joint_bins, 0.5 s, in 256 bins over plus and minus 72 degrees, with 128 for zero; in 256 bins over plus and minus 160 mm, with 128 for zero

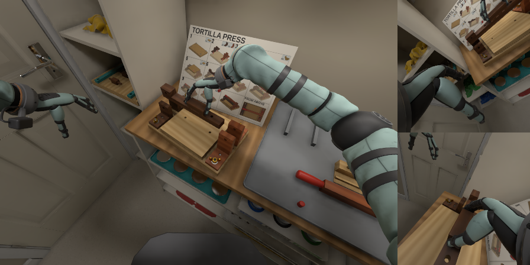R joints 74 38 -49 86 109 -74 33, 531 11 148, -28 25 -93, 64 76 2, 67, tips 13 2 105, 20 81 106, 6 81 105. L joints 53 110 -47 127 104 -49 34, 433 338 178, 1 0 -100, -93 36 -1, 81, tips 13 10 103, 20 -88 105, 5 -90 105. Torso joints 240. Base. Camera 141 2 508, 61 1 -79, 1 -100 0

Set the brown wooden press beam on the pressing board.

125 126 132 120 141 127 120 166 128 128 128 128 128 128 128 128 128 128 128 128 128 128 128 128 255 128 128 128 128 128 128 128 128 128 128 128 128 128
